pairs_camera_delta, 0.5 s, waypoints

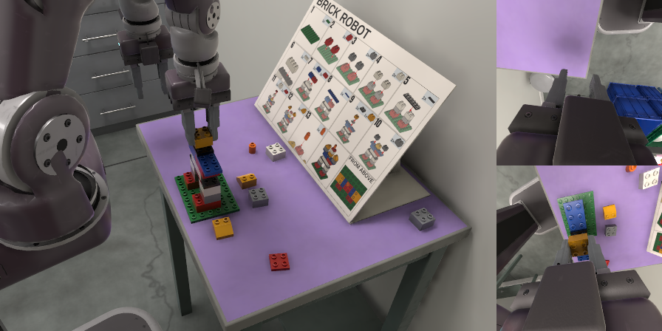R -82 -56 806, -1 74 67, 94 -23 27, 30. L -198 -159 946, -1 75 66, -93 23 -28, 41. Base. Camera 649, 2 -75 -67

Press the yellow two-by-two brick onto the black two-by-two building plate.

R: position x=+1 y=+7 z=+6 grip=-30 | L: position x=+0 y=+0 z=+0 rotation rx=-0.2 ry=+0.0 rz=-0.1 | base forward=+0 left=+0 turn_left=+0.0
